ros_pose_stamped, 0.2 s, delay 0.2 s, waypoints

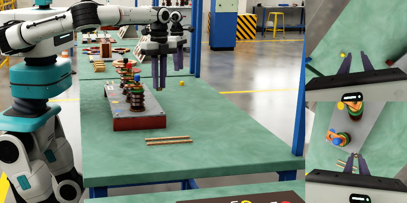R 544 -82 162, 2 -3 -100, 78 62 -1, 18. L 561 479 115, 7 -2 -100, -33 -94 0, 37. Base. Camera 761 -1531 532, -16 95 -28, 99 17 0
right_pose: {position: {x: 0.5444, y: -0.0824, z: 0.1616}, orientation: {x: 0.436, y: 0.900, z: -0.011, w: 0.014}}
right_gripper: {position: 0.0182}
left_pose: {position: {x: 0.5614, y: 0.4793, z: 0.1150}, orientation: {x: 0.985, y: -0.166, z: 0.037, w: 0.005}}
left_gripper: {position: 0.0373}
base: {forward: 0.0000, left: 0.0000, turn_left: 0.000}

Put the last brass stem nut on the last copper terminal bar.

right_pose: {position: {x: 0.5152, y: -0.0512, z: 0.1816}, orientation: {x: 0.196, y: 0.980, z: -0.024, w: -0.002}}
right_gripper: {position: 0.0000}
left_pose: {position: {x: 0.5717, y: 0.5609, z: 0.0756}, orientation: {x: 0.994, y: -0.097, z: 0.049, w: 0.004}}
base: {forward: -0.0006, left: 0.0000, turn_left: 0.000}
